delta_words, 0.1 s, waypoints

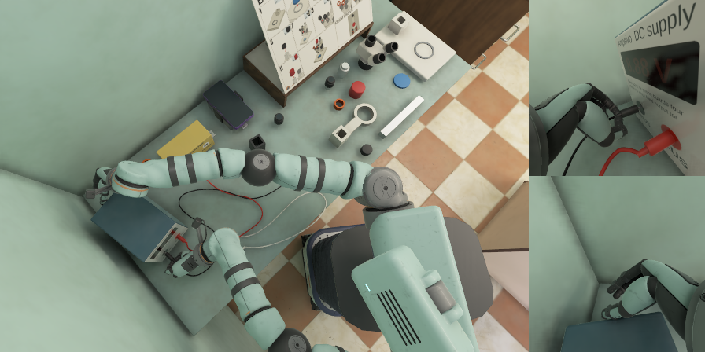R -433 797 170, -54 69 -48, -45 24 86, 21, tips 7 13 106, 18 46 106, 4 46 105. L -249 904 -8, -55 83 12, 56 26 78, 0, tips 14 -32 89, 16 -43 92, 6 -38 52. Base. Camera 940, 1 96 26, 100 -1 0

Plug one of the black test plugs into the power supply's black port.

R near 2 tipaway 0 open 18t495480497i500499500m500500500 L right 1 up 1 near 1 tipaway 0 open 1t501497499i501504498m500500500 B500500500
